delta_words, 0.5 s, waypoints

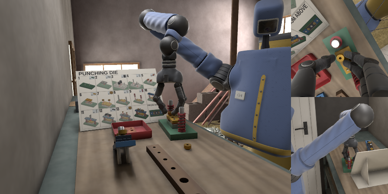R 98 187 834, 1 100 0, 92 -1 -40, 22, tips 0 -23 176, 15 22 177, -15 21 177. Camera 281, 0 15 99, 100 3 0

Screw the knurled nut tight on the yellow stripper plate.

R down 2 near 3 tipnear 1 ccw 48 close 9t500505501i500495501m500494501
